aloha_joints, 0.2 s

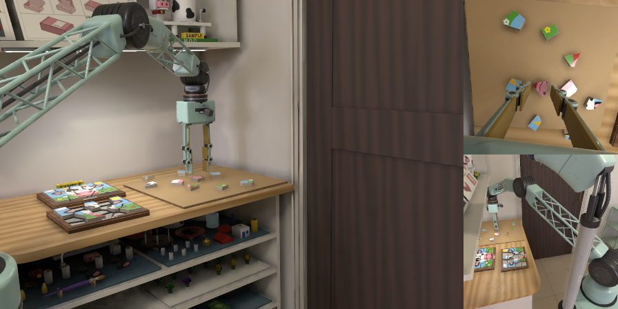R joints -30 63 49 0 69 -55, 932 530 63, -2 0 -100, -100 8 1, 57. Torso joints 7. Base. Camera -63 -883 425, 62 76 -18, 77 -64 -3
[-0.530, 1.093, 0.858, 0.004, 1.207, -0.962, 0.32, 0.007, 0.000, 0.000, 0.000]

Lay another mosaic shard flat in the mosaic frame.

[-0.533, 1.085, 0.879, -0.002, 1.177, -0.956, 0.32, 0.007, 0.000, 0.000, 0.000]
